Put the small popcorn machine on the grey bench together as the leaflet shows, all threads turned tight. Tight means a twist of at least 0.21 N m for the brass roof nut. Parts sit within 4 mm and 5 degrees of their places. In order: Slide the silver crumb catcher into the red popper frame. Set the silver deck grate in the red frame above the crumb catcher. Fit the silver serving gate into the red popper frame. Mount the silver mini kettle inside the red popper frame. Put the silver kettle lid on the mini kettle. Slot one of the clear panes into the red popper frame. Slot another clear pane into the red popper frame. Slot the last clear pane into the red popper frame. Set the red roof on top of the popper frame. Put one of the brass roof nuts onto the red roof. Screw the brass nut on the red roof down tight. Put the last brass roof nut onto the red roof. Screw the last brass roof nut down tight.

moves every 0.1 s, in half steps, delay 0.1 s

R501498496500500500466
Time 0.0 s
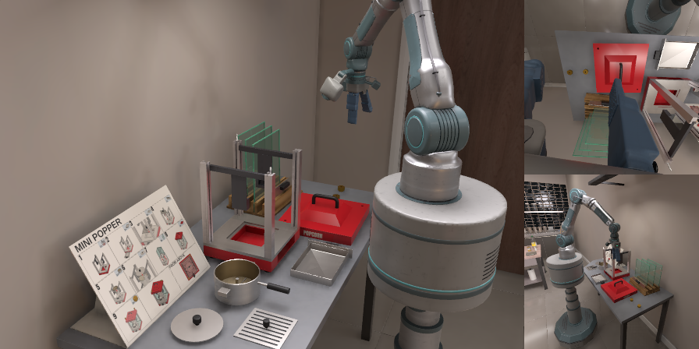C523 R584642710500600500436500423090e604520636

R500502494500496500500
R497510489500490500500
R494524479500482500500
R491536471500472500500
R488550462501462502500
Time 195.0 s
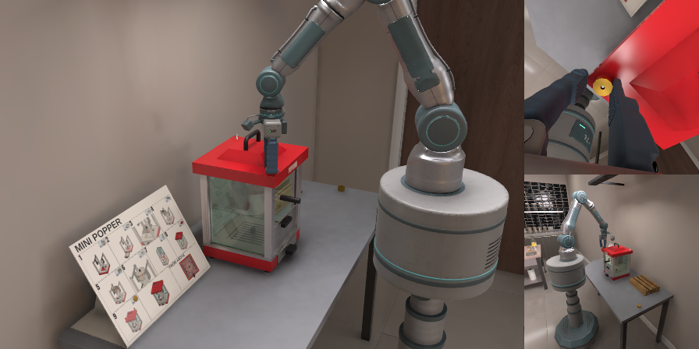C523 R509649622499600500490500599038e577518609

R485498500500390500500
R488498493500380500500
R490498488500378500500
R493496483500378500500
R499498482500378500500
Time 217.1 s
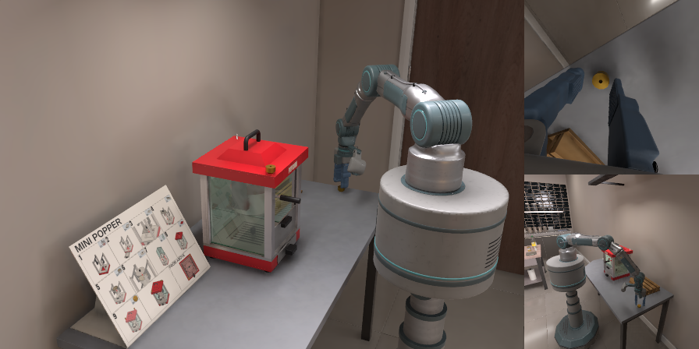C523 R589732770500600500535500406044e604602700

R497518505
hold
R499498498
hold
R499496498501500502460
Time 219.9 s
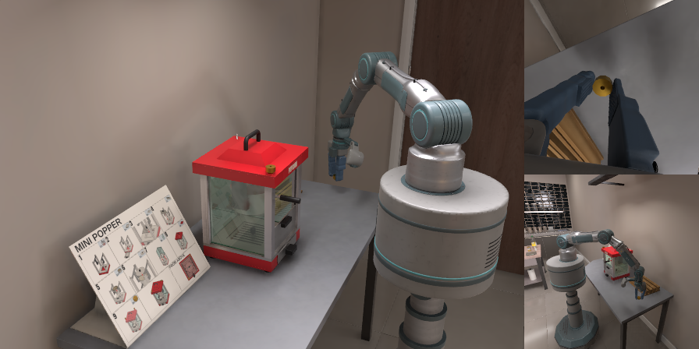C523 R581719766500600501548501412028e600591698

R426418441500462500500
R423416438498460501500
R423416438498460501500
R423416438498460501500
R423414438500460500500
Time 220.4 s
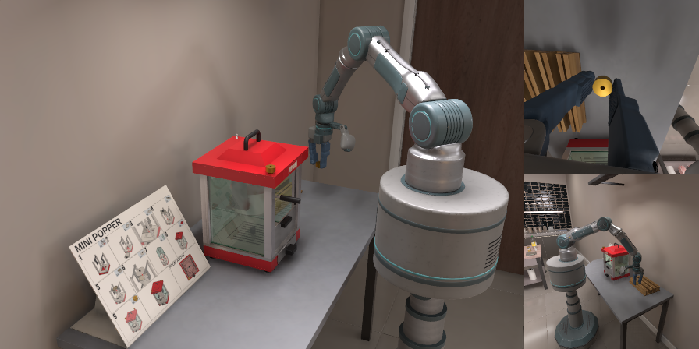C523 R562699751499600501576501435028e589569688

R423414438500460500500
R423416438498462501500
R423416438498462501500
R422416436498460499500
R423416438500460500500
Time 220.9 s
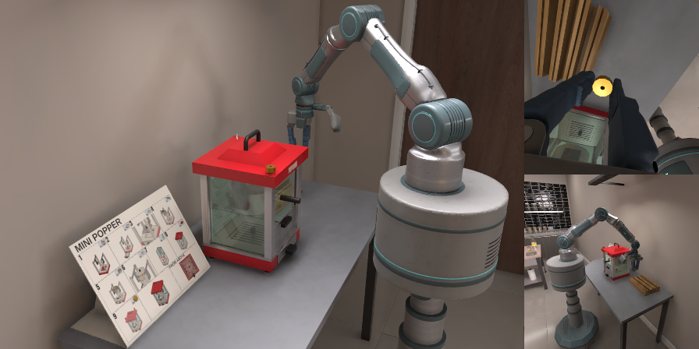C523 R541677735500600501594501466028e580552674

R423418438500462500500
R423416438500462500500
R423414438498462501500
R423416438498462501500
R423418438498460501500
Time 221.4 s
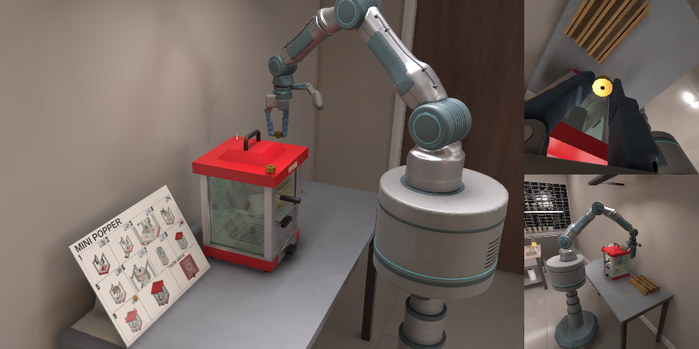C523 R520656719500600501600500501028e574541659

R423420438500460500500
R420424436501460502500
R420434434499458502500
R425456437498460501500
R432482441500464500500
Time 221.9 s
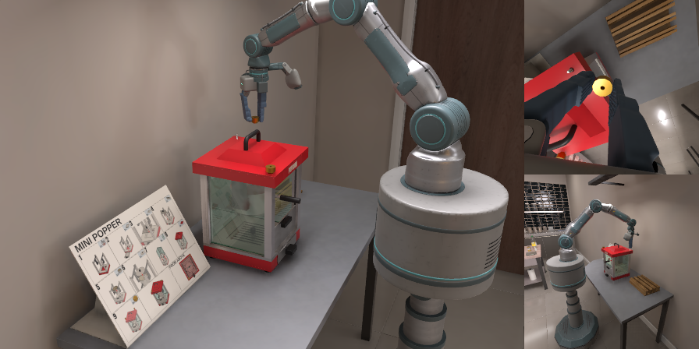C523 R499637702500600501592500538028e569536647

R446508452501470502500
R460524464501476502500
R479530479499486502500
R493524490498494501500
R501512498
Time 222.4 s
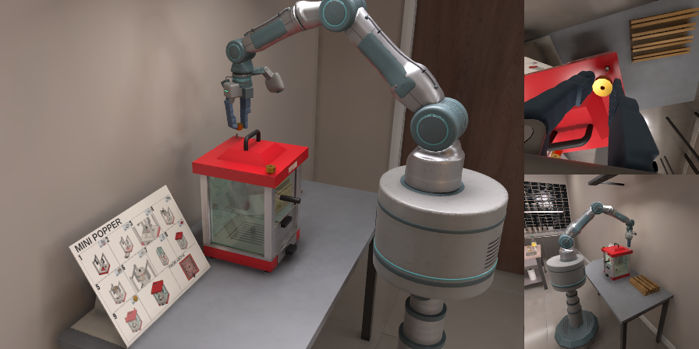C523 R487641693500600501582500557028e561540643

hold
R502498499501500502500
hold
R504496499
hold
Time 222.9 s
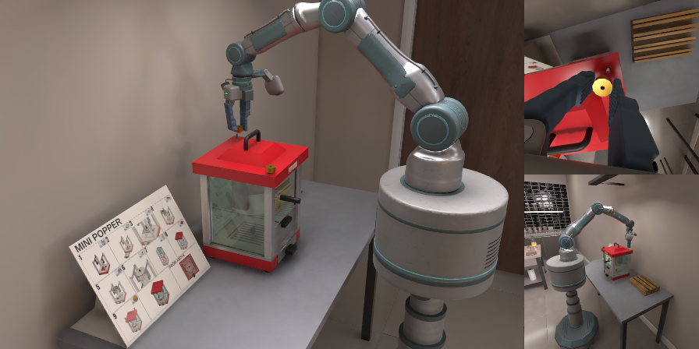C523 R487642692499600500582500558028e561540643

hold
hold
hold
hold
hold
R504498499
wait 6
R498498507
R494498514
R493500517
R494500514
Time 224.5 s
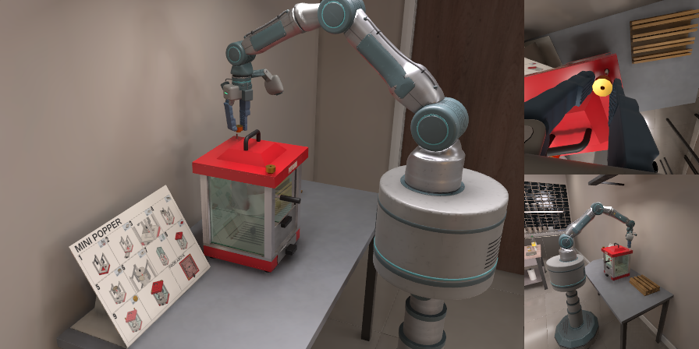C523 R487643694500600500582500558028e560542644

R498504507
R499504502
hold
hold
hold
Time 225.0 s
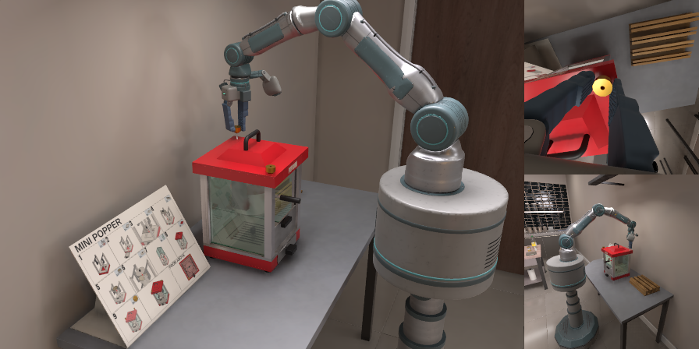C523 R485644696499600500582500558028e559544645

R504498499
R503500497
R503502497
hold
R502502499
R502504499
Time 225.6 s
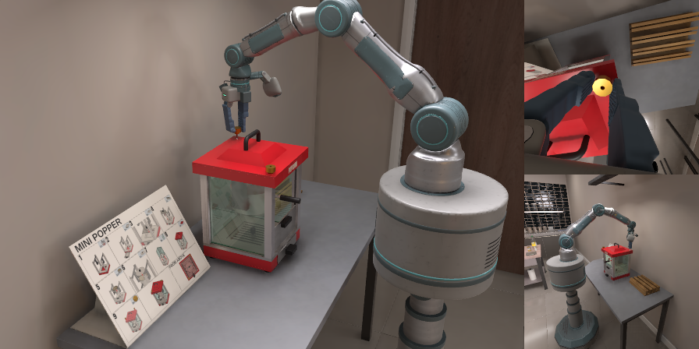C523 R486645696499600500582500558028e559544645

R502506499
R504508499
R504508499
R504508499
R501506498
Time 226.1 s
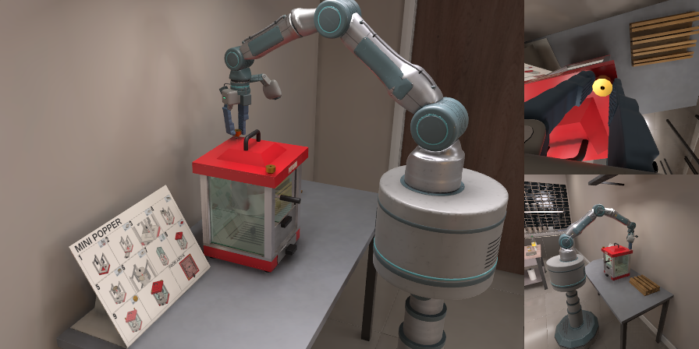C523 R486647696499600500582500558028e558545646

R501506498
R502504499
hold
R502496499
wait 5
R504496493500550500500
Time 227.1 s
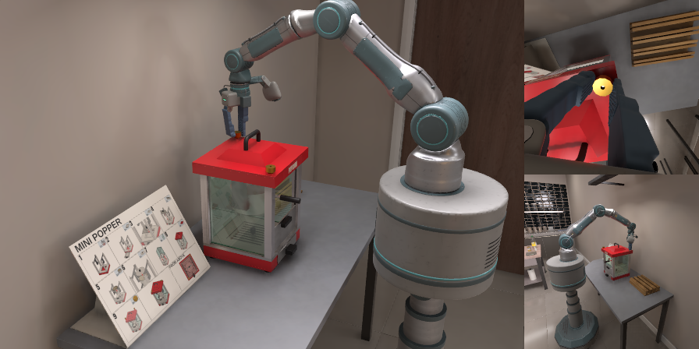C523 R486648696500600500582500558028e558545646

R507496488500600500500
R506496484501622502500
R501496483498620501500
R499496484498620501500
R495496485499622502500
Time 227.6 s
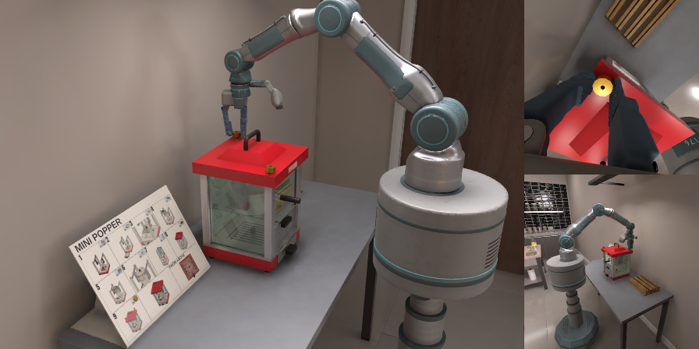C523 R486649693500600501598500482028e558544644

R494496487499622502500
R493496490499622502500
R489496493501622502500
R490496495501622502500
R489496497501622502500
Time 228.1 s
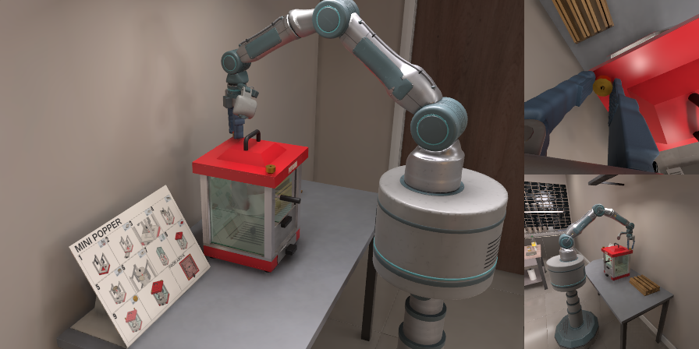C523 R483649691500600501527501404027e557544643

R490496501501622502500
R491496505501622502500
R492496507501618502500
R495496506501600502500
R497496505502574501500
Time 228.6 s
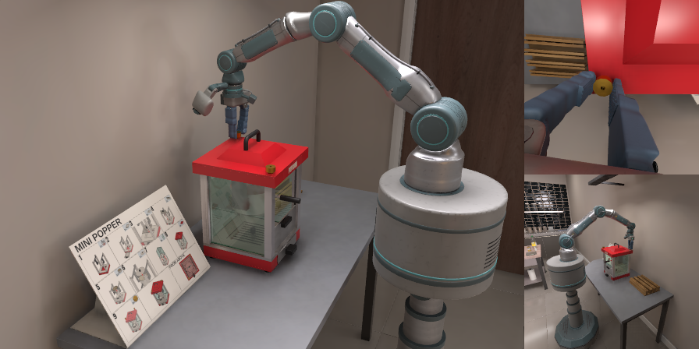C523 R480649692500600500426500433027e555547644

R501496502502542499500
hold
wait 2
R502496499500500500500
hold
hold
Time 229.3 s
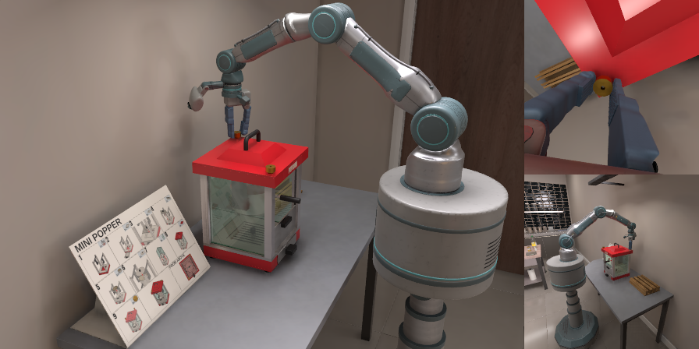C523 R479649693500600500407500463027e554548645

hold
R501498498500500500511
hold
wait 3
R504496501
R505496496500482500500
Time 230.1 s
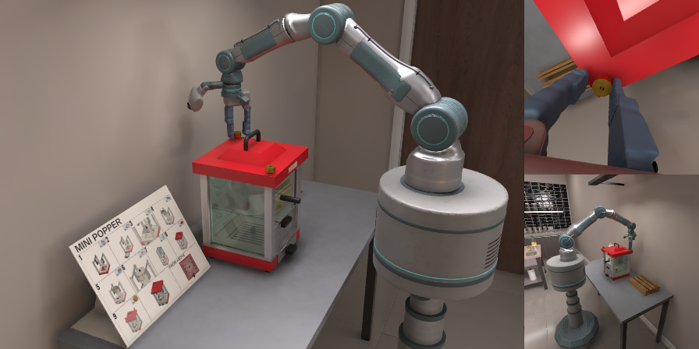C523 R479649693500600500407500463038e554549645

R505496488500436500500
R505496482500398500500
R511496482500382500500
R517498488500380500500
R522498496500380500500
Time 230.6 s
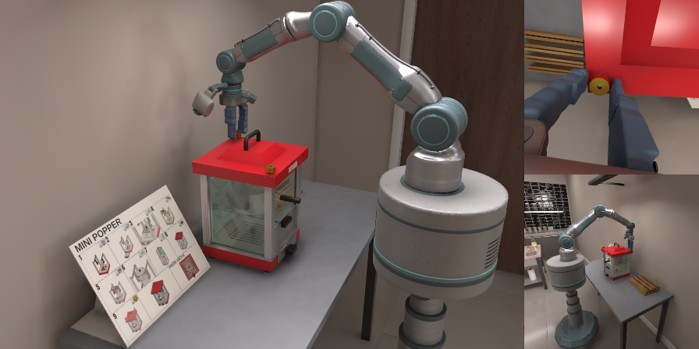C523 R480648690500600501447500415038e555546643

R521498500500380500500
R521498502499382498500
R520496504499382498500
R519496509499380498500
R516498512500380500500
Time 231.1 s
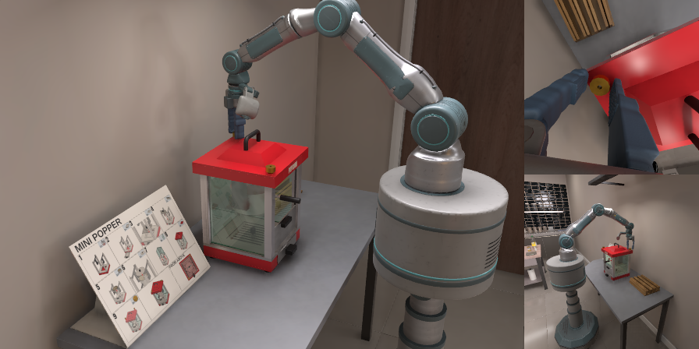C523 R485649690499600501550501414038e558543643

R511498516500380500500
R510498518500382500500
R506498519500382500500
R499498517502380499500
R491496511502380499500
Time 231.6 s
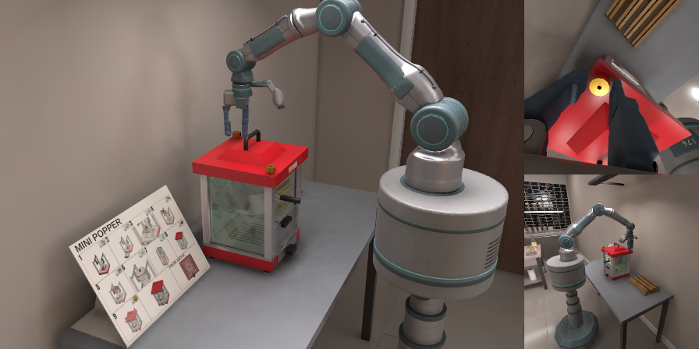C523 R487649695499600500600501505038e559544645

R489496505502400499462
R494498502500444500500
hold
hold
R501498498501520502500
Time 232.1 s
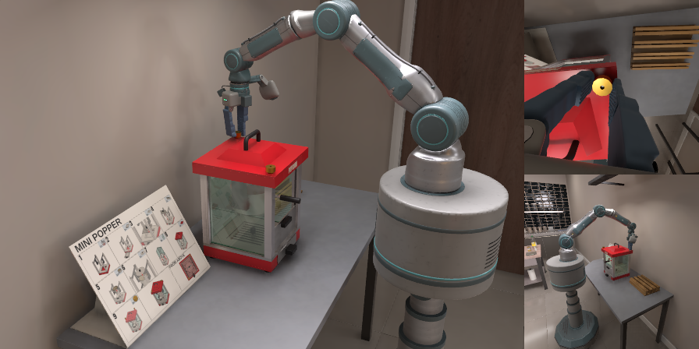C523 R485648696500600500573500568029e557546646

R504498493501564502500
R507498488501604502500
R504498484500622500500
R502498485498624501500
R498498486499622502500
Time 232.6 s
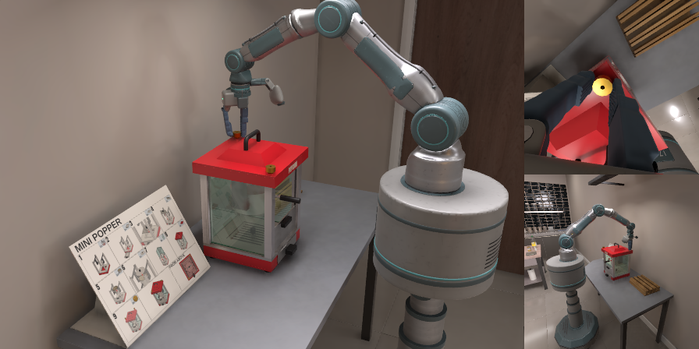C523 R486648694500600501599500511028e558544645

R497498489499610502500
R498498492499580502500
R498498494499554502500
R499498496501544502500
R499498496501542502500
